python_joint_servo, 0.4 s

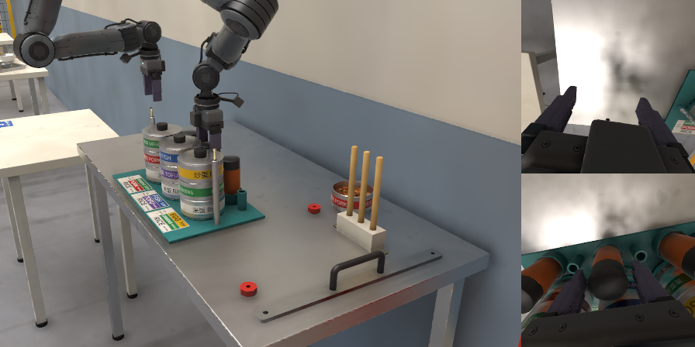R joints 56 36 -105 109 -63 -37 -26, 282 -150 113, 0 0 -100, 6 -100 0, 70. L joints -29 -5 10 128 4 -99 -15, 257 296 179, 0 0 -100, 0 -100 0, 94. Torso joints 683. Base. Camera -196 -1390 583, 42 82 -38, 89 -46 0
right.servo_j([0.970, 0.632, -1.827, 1.900, -1.107, -0.648, -0.454])
right.gripper.move(0.070)
left.servo_j([-0.508, -0.082, 0.169, 2.235, 0.071, -1.721, -0.258])
left.gripper.move(0.094)
torso.move(0.683)
base.move(0.000, 0.000, 0.000)

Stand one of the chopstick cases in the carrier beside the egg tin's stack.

right.servo_j([0.992, 0.643, -1.813, 1.946, -1.155, -0.641, -0.407])
